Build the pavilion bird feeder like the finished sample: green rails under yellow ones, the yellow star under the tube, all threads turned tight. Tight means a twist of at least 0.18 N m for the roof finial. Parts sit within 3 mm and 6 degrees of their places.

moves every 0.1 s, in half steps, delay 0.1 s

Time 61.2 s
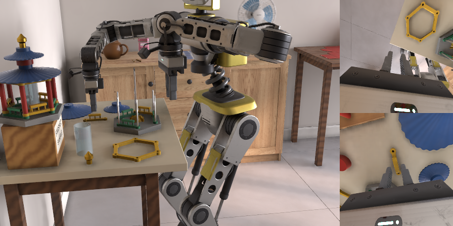C519 R421628635500600500486500599026e428561706 L497588540500600500473500596022e564547517

hold
hold
R498498501
hold
R498498501
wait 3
R502514499
R502528499500502500500
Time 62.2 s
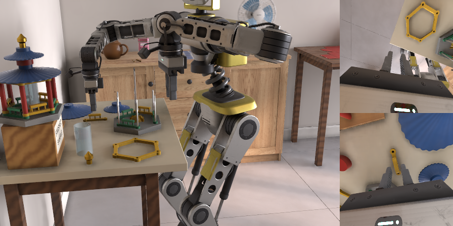C519 R420627635500600500486500599026e428561706 L498588540500600500473500596022e564547517

R502530499
R502526499
R500518500
R500508500500500500474
hold
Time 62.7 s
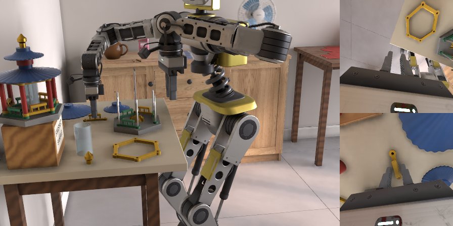C519 R420634635500600500487500599026e429564705 L497588540500600500473500596022e564547517

hold
hold
R500498500
R500484500
R502464499498504501500
R508440494498520501500
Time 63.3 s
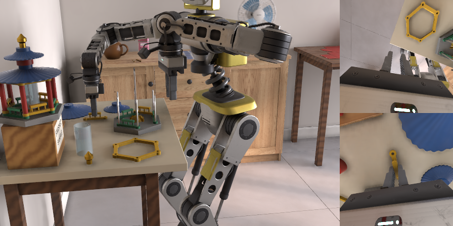C519 R421632635500600500487500599011e428564705 L497588540500600500473500596022e564547517

R516422487500540500500
R528420477501562497500e493460481
R541428470501576497500e493468472
R545438466500584500500e493472468
R547444465500588500500
